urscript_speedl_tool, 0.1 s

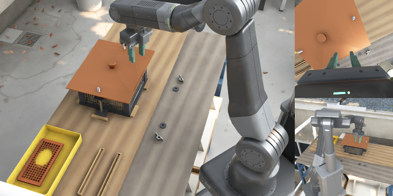R -43 859 1004, -1 100 1, 68 0 73, 38. Camera 1894, -1 73 68, 100 1 0

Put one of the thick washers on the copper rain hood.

speedl(in_tool([-0.099, 0.150, 0.047, 0.02, 0.01, 1.07]), a=5)
rq_move(167)
